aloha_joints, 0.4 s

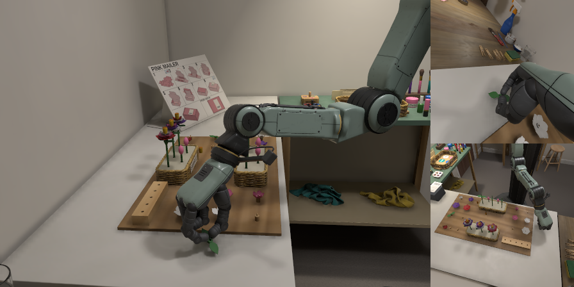R joints -64 21 79 12 -64 -13, 301 598 805, -7 2 -100, 23 97 0, 0, tips 22 44 129, 25 66 131, 8 53 81, -13 50 71. Torso joints 664. Base. Camera -197 1060 1261, 67 -66 -34, -72 -70 -4
[-1.119, 0.361, 1.381, 0.209, -1.122, -0.223, 0.00, 0.022, 0.044, 0.129, 0.025, 0.066, 0.131, 0.008, 0.053, 0.081, -0.013, 0.050, 0.071, 0.664, 0.000, 0.000, 0.000]

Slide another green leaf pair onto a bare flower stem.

[-1.241, 0.340, 1.443, -0.135, -1.118, -0.163, 0.00, 0.024, 0.048, 0.127, 0.025, 0.064, 0.129, 0.008, 0.053, 0.081, -0.013, 0.051, 0.071, 0.664, 0.000, 0.000, 0.000]
